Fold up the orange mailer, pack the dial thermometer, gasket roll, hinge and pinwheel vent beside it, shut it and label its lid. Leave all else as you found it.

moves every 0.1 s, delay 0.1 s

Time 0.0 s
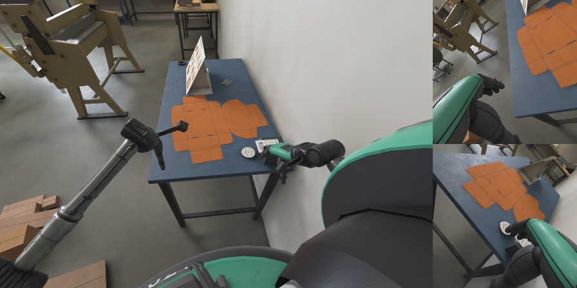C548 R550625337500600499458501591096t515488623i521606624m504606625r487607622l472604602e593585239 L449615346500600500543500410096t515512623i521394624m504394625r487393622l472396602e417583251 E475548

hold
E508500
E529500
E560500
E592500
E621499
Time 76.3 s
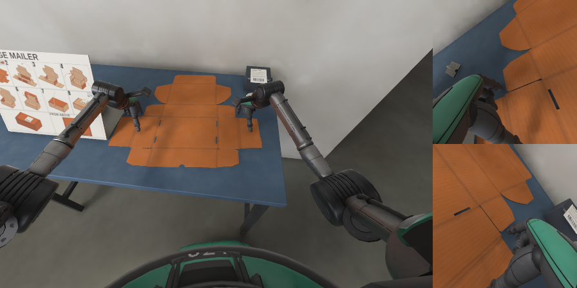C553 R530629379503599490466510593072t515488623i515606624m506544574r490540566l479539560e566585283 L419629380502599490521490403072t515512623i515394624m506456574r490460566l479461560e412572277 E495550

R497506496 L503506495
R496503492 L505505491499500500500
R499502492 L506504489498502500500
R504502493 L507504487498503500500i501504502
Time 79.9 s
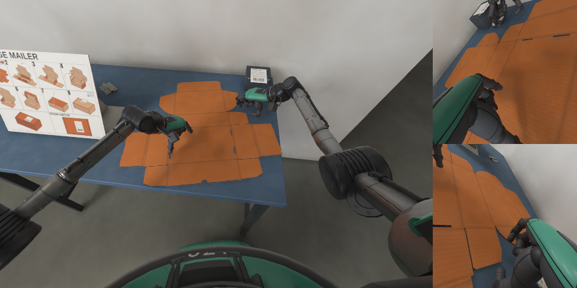C553 R533627391483598511420479556031t516515607i516579609m506544574r490540566l479539560e569576292 L467627351500600500444500417072t515512623i515395624m506456574r490460566l479461560e405580262 E495550

R496511501 L499517500
R493521501 L499516500
R493519501 L499514499
R493511502 Lt500497501
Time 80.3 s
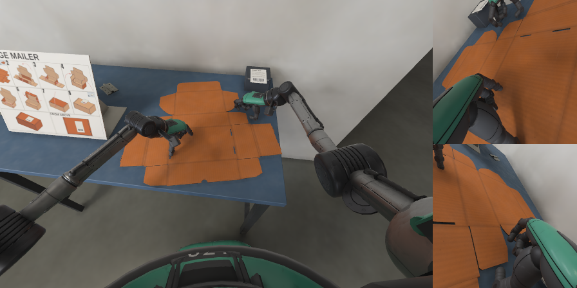C553 R531633391482598511420479556031t516515607i516579609m506544574r490540566l479539560e566576294 L467631352501600501444501417074t515515622i515395624m506456574r490460566l479461560e406581263 E495550

R493506502 Lt501496501i501498499
R493504501500499500500
R493503501t500501500 L498514499t501495502
R493501501501500501500 Li502497499
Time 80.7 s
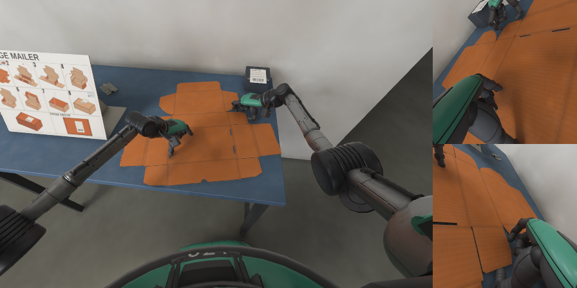C553 R529634392483598512419479555032t514514608i516579609m506544574r490540566l479539560e565575295 L467631353500600501444501417074t514515622i514396624m506456574r490460566l479461560e406581263 E495550

R494493500504500507500t502502500 Lt502493502
R496484499508500513500t504502500 Lt502492503i503495499
R495478499509500515500
R492477498508500514500t506503499 Lt501491503
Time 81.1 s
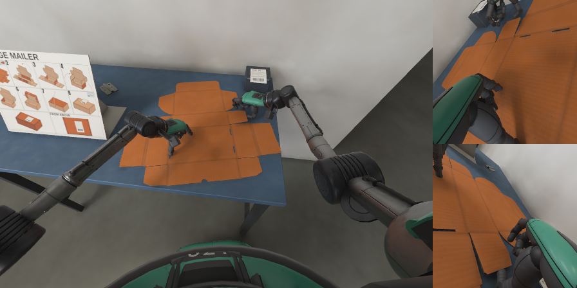C553 R528629391472594520422465553032t512514608i516579609m506544574r490540566l479539560e566579291 L467631352500600501444501417074t515515622i514396624m506456574r490460566l479461560e406581262 E495550

R487479498505500509500t507502499 L499514498t501491503i502496499
R486485499501500503500
R498498502496500496500t508501500 Lt502491503i503497499
R512512504492500490500 Li503497499
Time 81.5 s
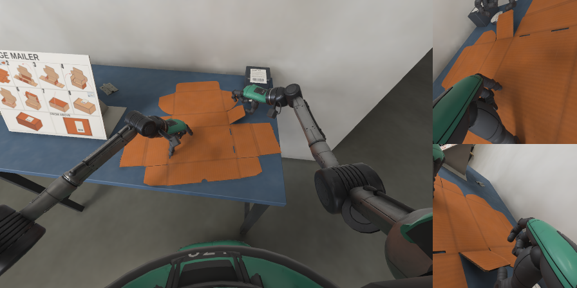C553 R525620391464590525426456550030t514516607i516579609m506544574r490540566l479539560e567582287 L466631352500600501444501417074t515514622i514394624m506456574r490460566l479461560e406581263 E495550

R515524506490501486500t503500501 Lt502491503
R510529506490501486500t497499501 Lt501491503
R504521504494500491500
Rt497499500
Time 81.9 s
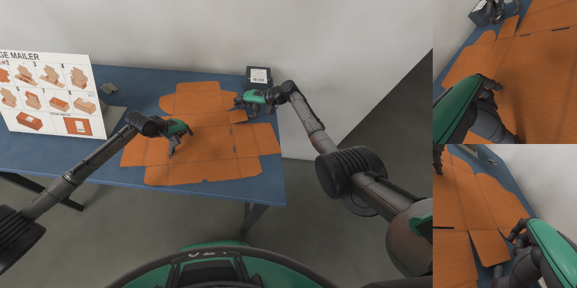C553 R531630392481597512420478555030t518516608i516579609m506544574r490540566l479539560e567576293 L467631352500600501444501417073t516513623i515395624m506456574r490460566l479461560e406581263 E495550

Lt500490503
hold
hold
hold
R500502502 Lt500489503
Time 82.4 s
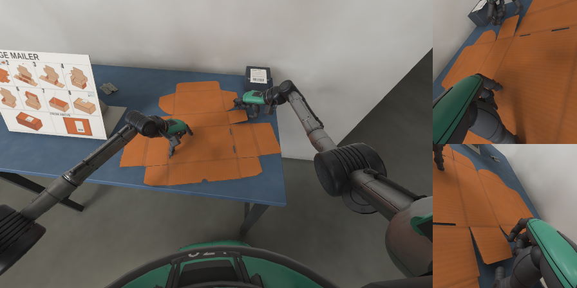C553 R531631392482598512419479555031t516515608i516579609m506544574r490540566l479539560e566575294 L467631352500600501444501417073t515513623i515395624m506456574r490460566l479461560e406581263 E495550

R500503503
hold
hold
hold
R496506503
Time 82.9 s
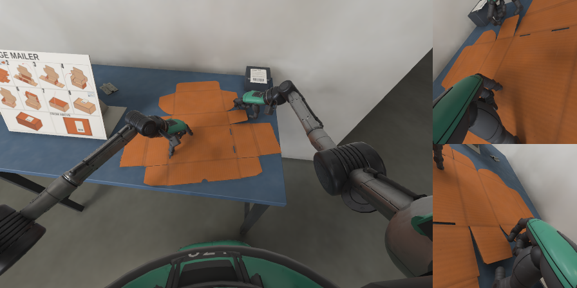C553 R531631392482598512419479555031t516515608i516579609m506544574r490540566l479539560e566575295 L467631352500600501444500417073t515513623i515394624m506456574r490460566l479461560e407581263 E495550

R491510504 Lt501488503
R485508503
R482502501
R484491500
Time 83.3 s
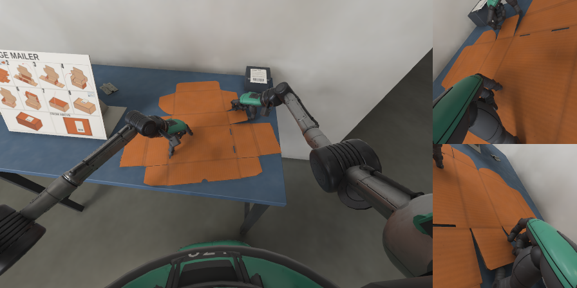C553 R527633393482598512419479555031t516515608i516579609m506544574r490540566l479539560e563574296 L467631352500600501444500417073t515513623i515394624m506456574r490460566l479461560e407581263 E495550

R488480500
R485474500 Lt500487504
R479473499
R471477499
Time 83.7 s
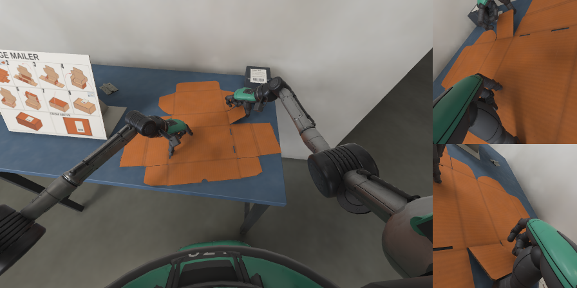C553 R521626392482598512419479555031t516515608i516579609m506544574r490540566l479539560e563576294 L466631352500600500444500417073t515513623i515394624m506456574r490460566l479461560e406581263 E495550

R465485499499499500500
R462497499498499499500
R461508498498500497500t500501499 Li502498499
R466518498497500496500
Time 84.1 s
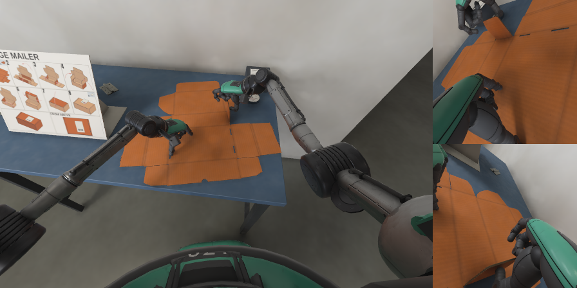C553 R507619390483598511419480554031t516515608i516579609m506544574r490540566l479539560e558576295 L466631352500600500444500417073t515513623i515394624m506456574r490460566l479461560e406581263 E495550

R473524500497500496500
R483526501498500497500
R490524501499500498500
R495519502499500498500
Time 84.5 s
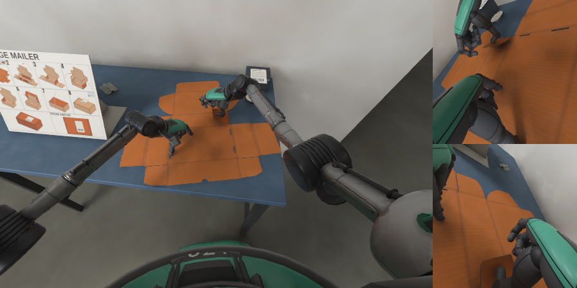C553 R495627389489599507418486555031t516515607i516579609m506544574r490540566l479539560e550573297 L467631352500600500444500417072t515513623i515395624m506456574r490460566l479461560e407581263 E495550

R498512502499500498500 Lt501486504
R500507502t500499501
R500505500 Li502496498
R502499489500498502500
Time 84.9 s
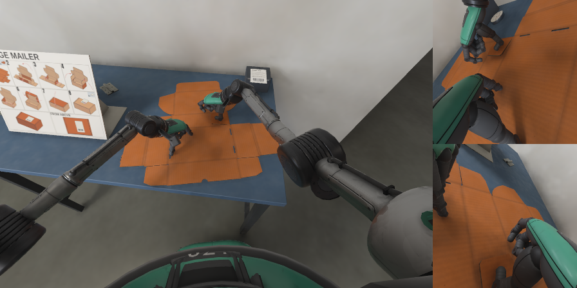C553 R494632389491599506417489555030t516516607i516579609m506544574r490540566l479539560e546570299 L467631352500600501444500417072t515512623i515395624m506456574r490460566l479461560e407581263 E495550

R506493477501495504500
R513486466503493505500e542534469 Li502495498
R518482456503492506500e550529465
R524484452501492505500
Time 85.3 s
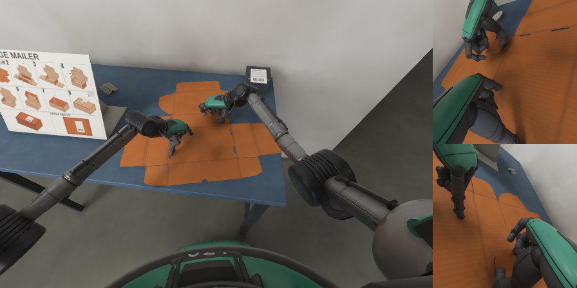C553 R496628380487599509415484550031t515515608i516579609m506544574r490540566l479539560e557581290 L467631352500600500444500417072t515512623i515394624m506456574r490460566l479461560e407581263 E495550

R531487456500494503500 Li502495498
R537493460499496501500 Li502494497
R540498461499497500500
R541503462499499500500
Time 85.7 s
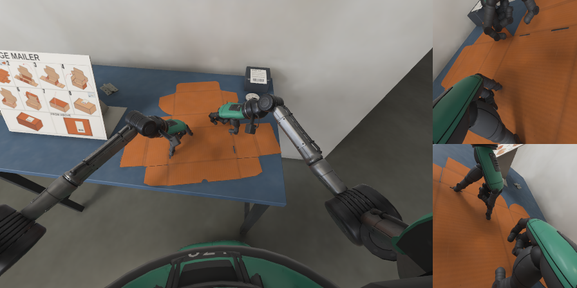C553 R509623361481598510412479542031t516515608i516579609m506544574r490540566l479539560e576589274 L467631352500600500444500417072t515512623i515394623m506456574r490460566l479461560e407581263 E495550

R541508462499501500500
R540512463499503500500
R539513464499504500500 Lt500487503
R533511470499503500500
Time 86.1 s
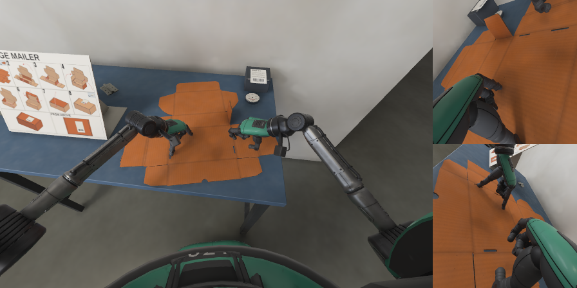C553 R526625344481598510413479544031t516515608i516579609m506544574r490540566l479539560e591590256 L466631352500600500444500417072t515512623i515393623m506456574r490460566l479461560e407581263 E495550

R524509478499502500500 Li502494497
R511514488
R501521497 Lt501487503i503494497
R495519501 Li503494497
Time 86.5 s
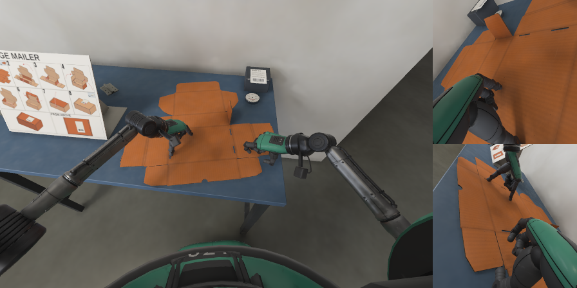C553 R537630334481598511414478547031t516515608i516579609m506544574r490540566l479539560e599587243 L466631352500600500444500417072t515512623i515393623m506456574r490460566l479461560e407581263 E495550

R494512502
R493506501
R492506500
R492505501 Li502494497
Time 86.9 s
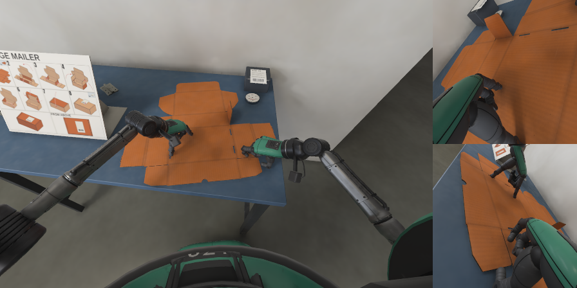C553 R535634334482598511414479547031t514515607i516579609m506544574r490540566l479539560e597588243 L466631352499600500444500417072t515512623i515393623m506456574r490460566l479461560e407581263 E495550

R493503501t503501500
R494496500502500507500t504502500e496504491
R495487500506500514500 Li503493497
R494480500508500516500t505504499 Lt503487504i503494497
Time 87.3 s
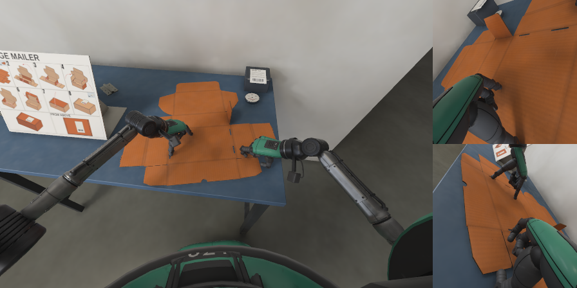C553 R534633333480597512415477546033t513513609i516579609m506544574r490540566l479539560e596589242 L466631352499600500444500417073t514512623i515392623m506456574r490460566l479461560e406581263 E495550

R492477499508500515500
R488478499505501511500t504504498 Lt505487504
R489481500t499500500 Lt506488504i503496498
R501493503497500496500t498499500 Li502496498
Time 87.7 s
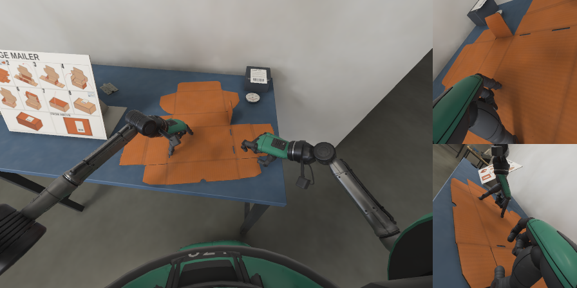C553 R530623332461589522422455543030t518516608i516579609m506544574r490540566l479539560e595589235 L466631352499600500444500417073t513511623i516391622m506456574r490460566l479461560e407581263 E495550

R516507505494500489500 Lt506489503
R518520506492500486500 Li501497498
R511530505491500485500 Lt506489503
R505523504494500489500 Li501497498
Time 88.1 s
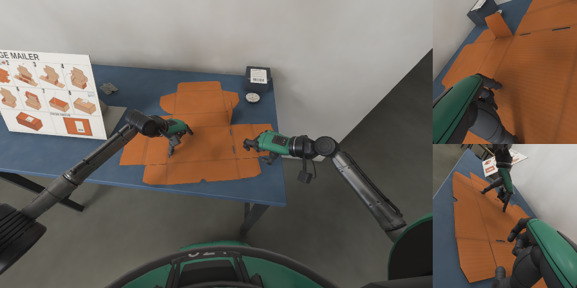C553 R534625333472595515417468546031t516515608i516579609m506544574r490540566l479539560e599587240 L466631352499600500444499417073t513512623i516391623m506456574r490460566l479461560e407581263 E495550

R501510502 Lt507488503
Li501497498
Lt507488503
Lt508488503i501497498
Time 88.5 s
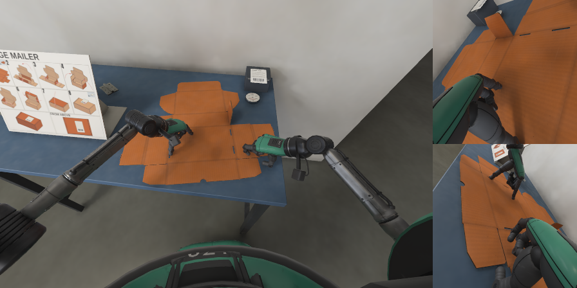C553 R536631333482598510414479547031t516515608i516579609m506544574r490540566l479539560e599587243 L466631352499600500444500417073t514512623i516392623m506456574r490460566l479461560e407581263 E495550

Lt508488504
Li501498499
R499500501
Lt508488503
hold
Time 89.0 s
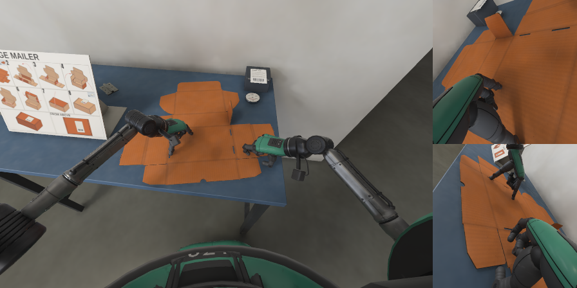C553 R536631333482598511414479547031t516515608i516579609m506544574r490540566l479539560e599587243 L466631352499600500443500418073t514512623i515392623m506456574r490460566l479461560e407581263 E495550

Lt509488503
hold
R500502501 Lt509489503
R499507500499502500500
R497510499 Lt509490503
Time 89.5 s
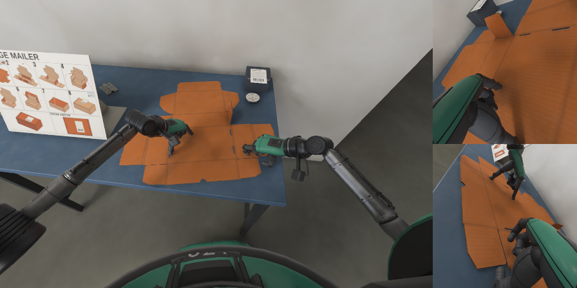C553 R536632333482598510415479547031t516515608i516579609m506544574r490540566l479539560e599587243 L466631352499600500443500418073t515513623i516392623m506456574r490460566l479461560e407581263 E495550

R496510500500501500500 Lt508491503
R495508501
R493507500 Lt509491502
R492506500 Li500498498
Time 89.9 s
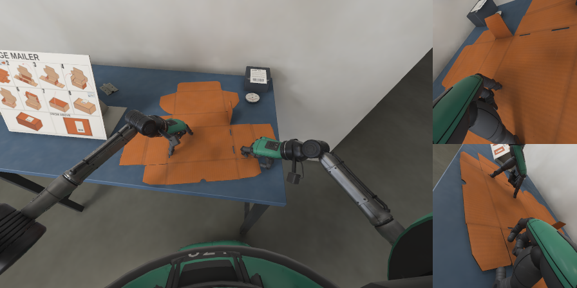C553 R534634333483598511415479549031t515515607i516579609m506544574r490540566l479539560e598588242 L466631353499600500443500418073t514512623i515392623m506456574r490460566l479461560e407581263 E495550

R492505501
R493501501501500504500
R494492499505500511500t503502500 Lt510491503i501497499
R495483499508500515500
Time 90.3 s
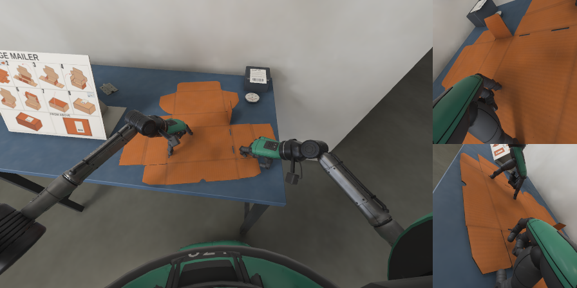C553 R533633332480597512416477548033t513513608i516579609m506544574r490540566l479539560e597588242 L466631353499600501443500418074t514514622i514393623m506456574r490460566l479461560e406581263 E495550

R493477499508500516500t505504499 Li502497499
R489476499507500514500 Lt511491503i502498499
R484479499t506505498 Lt511492502i502499499
R488487501500501501500t506505498 Li502499499
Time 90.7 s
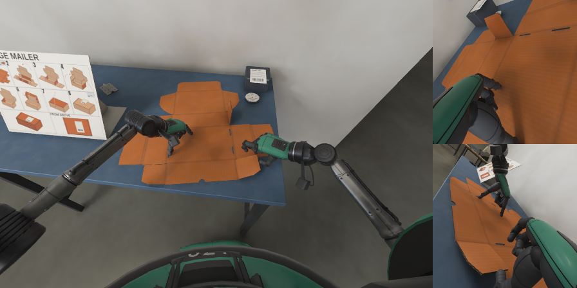C553 R531623332462590523422456544033t514513608i516579609m506544574r490540566l479539560e597588235 L466631353499600501443500418074t514514622i515392623m506456574r490460566l479461560e406581263 E495550

R502502503495501494500t506505499 Li502499499
R512516504492500489500 Lt512492502
R512527505491500486500
R508528504493501487500t498498501
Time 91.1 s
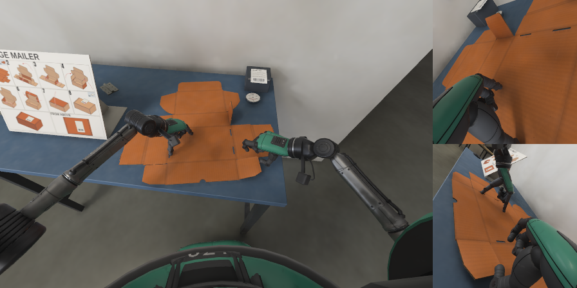C553 R534625332473595515418469547028t519518607i516579609m506544574r490540566l479539560e600586238 L466631353500600501443500418075t515514622i516393623m506456574r490460566l479461560e407581263 E495550

R504516503496501492500t497497501 Lt511492502
hold
Rt498499500 Lt510493502i500498499
Lt509493502
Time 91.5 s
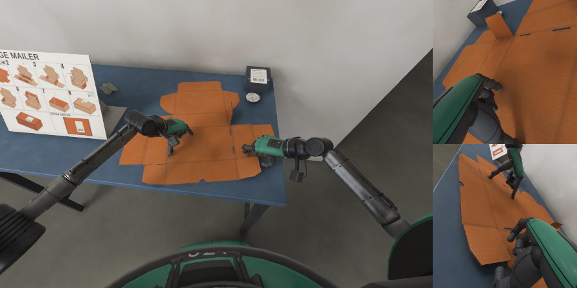C553 R535631332482598510416479550031t516515608i516579609m506544574r490540566l479539560e600586242 L466631353499600501443500418075t515514622i516393623m506456574r490460566l479461560e407581263 E495550

hold
Lt508493502
R500501501 Lt508493501
Lt507494501
Li501498498
Lt505495501
Lt504495501
hold
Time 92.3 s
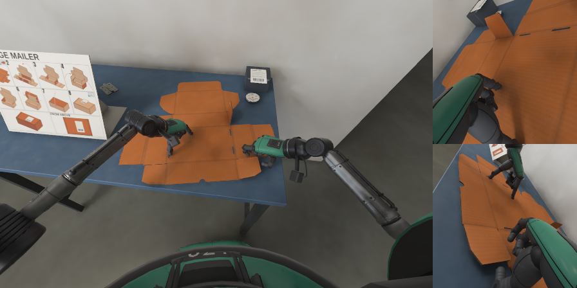C553 R535631332482598511416479550031t516515608i516579609m506544574r490540566l479539560e600586242 L466631352499600500443500418075t514514622i515392623m506456574r490460566l479461560e407581263 E495550

hold
R496506500 Li501498499
R492510499 Lt506495501
R486507499500501500500
R482500500
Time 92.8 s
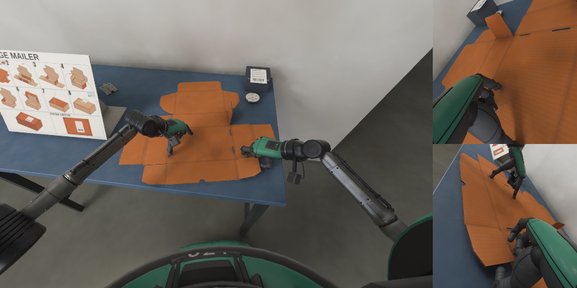C553 R534633332482598511416479550031t516515608i516579609m506544574r490540566l479539560e599587242 L466631352499600500443500418075t513514622i515392623m506456574r490460566l479461560e407581263 E495550

R484490500e492505502
R488480500
R485473500
R479472500 Li502498499
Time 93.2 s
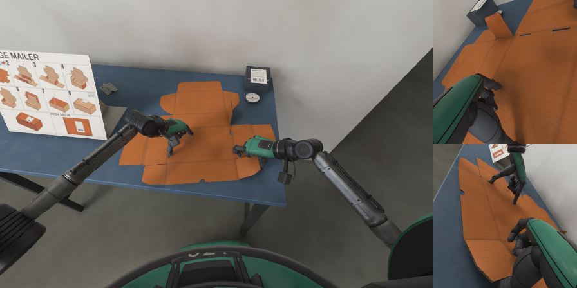C553 R527629331482598511416479550031t515515608i516579609m506544574r490540566l479539560e596589243 L466631352499600500443500418075t514514621i515392623m506456574r490460566l479461560e407581263 E495550

R471477500
R465484499
R462495499499500499500
R461506499498500497500
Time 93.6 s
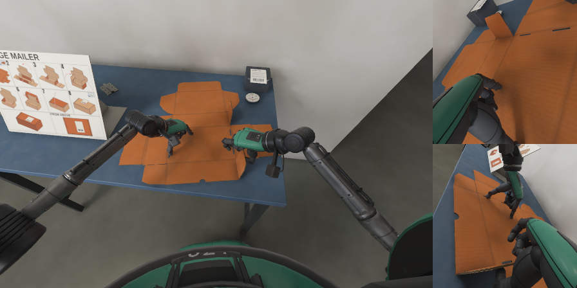C553 R515619330482598511416479550031t515515608i516579609m506544574r490540566l479539560e592591247 L466631352499600500443500418075t514514621i515392623m506456574r490460566l479461560e407581263 E495550

R466518500497500496500t501500500
R473524500497500496500
R483525500498500497500
R490523501499500498500
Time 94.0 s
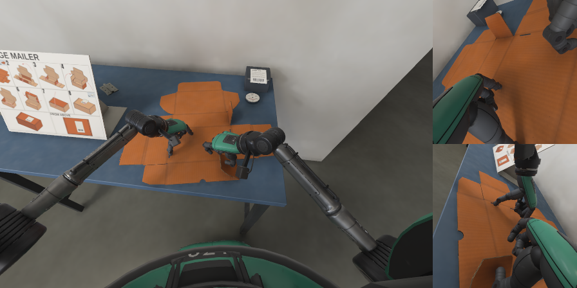C553 R501625329488599507415486551031t516515608i516579609m506544574r490540566l479539560e582595253 L466631352499600500443500418075t514514621i515392623m506456574r490460566l479461560e407581263 E495550

R495517502499500498500
R498511501
R500506501 Li502499499
R500505503
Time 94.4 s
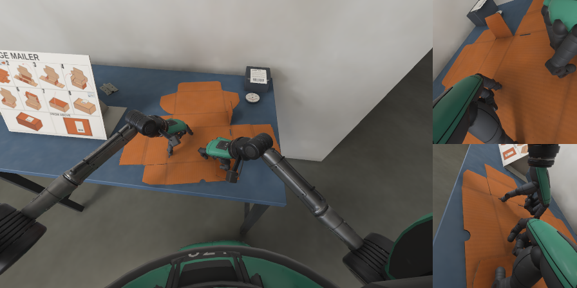C553 R498632329490599506415489551031t516515607i516579609m506544574r490540566l479539560e578596253 L466631353499600500443500418075t514514621i515392623m506456574r490460566l479461560e407581263 E495550

R502499514500497502500e498499508 Li501499499
R504492527502494504500
R509484538503493506500
R515481543503493506500
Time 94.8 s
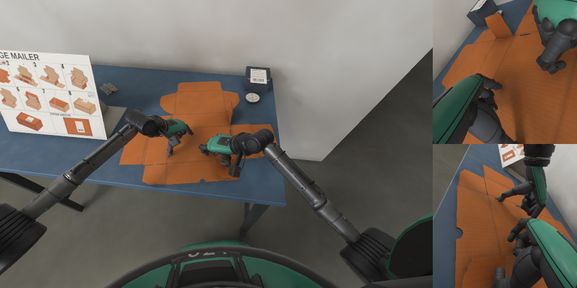C553 R499630335488599507413486547031t517515608i516579609m506544574r490540566l479539560e578595257 L466631353499600500443500418075t514514621i515392623m506456574r490460566l479461560e407581263 E495550

R525484543502495504500t499499500
R533490540t499500500 Li501499499
R539495536500500501500 Li501499499
R543498530500502501500 Li501499499
